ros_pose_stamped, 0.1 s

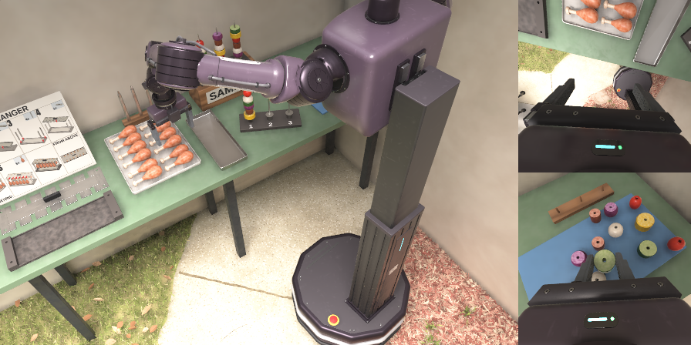R 466 -402 75, 58 -40 -71, -57 -82 0, 39. L 452 429 294, 0 0 -100, 0 -100 0, 110. Base. Camera -533 803 1245, 54 -37 -76, -63 -77 -7
right_pose: {position: {x: 0.4657, y: -0.4022, z: 0.0754}, orientation: {x: 0.883, y: -0.276, z: 0.362, w: 0.113}}
right_gripper: {position: 0.0392}
left_pose: {position: {x: 0.4518, y: 0.4291, z: 0.2935}, orientation: {x: 1.000, y: 0.000, z: -0.001, w: 0.000}}
left_gripper: {position: 0.1100}
base: {forward: 0.0000, left: 0.0000, turn_left: 0.000}

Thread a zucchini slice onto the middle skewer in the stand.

right_pose: {position: {x: 0.4608, y: -0.3508, z: 0.1085}, orientation: {x: 0.888, y: -0.258, z: 0.366, w: 0.106}}
right_gripper: {position: 0.0305}
left_pose: {position: {x: 0.4518, y: 0.4293, z: 0.2934}, orientation: {x: 1.000, y: 0.000, z: -0.001, w: 0.001}}
